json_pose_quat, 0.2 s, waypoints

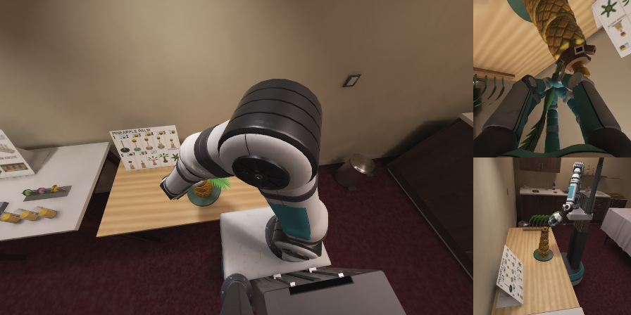R 393 297 1131, 62 -17 -77, 77 -8 64, 8, tips 0 -10 146, 13 -4 145, 7 9 146, -8 12 147, -12 -4 147. Base. Camera 11 178 1786, 55 -8 -83, -14 -99 0
{"arm": {"position": [0.393, 0.297, 1.131], "rotation": [0.283, 0.711, 0.615, 0.191], "gripper": 0.008, "thumb": [0.000, -0.010, 0.146], "index": [0.013, -0.004, 0.145], "middle": [0.007, 0.009, 0.146], "ring": [-0.008, 0.012, 0.147], "little": [-0.012, -0.004, 0.147]}, "base": [0.000, 0.000, 0.000]}

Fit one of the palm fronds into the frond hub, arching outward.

{"arm": {"position": [0.389, 0.302, 1.126], "rotation": [0.326, 0.716, 0.579, 0.214], "thumb": [-0.002, 0.009, 0.134], "index": [0.003, -0.001, 0.140], "middle": [-0.008, -0.012, 0.127], "ring": [0.002, -0.013, 0.129], "little": [0.013, 0.006, 0.128]}}
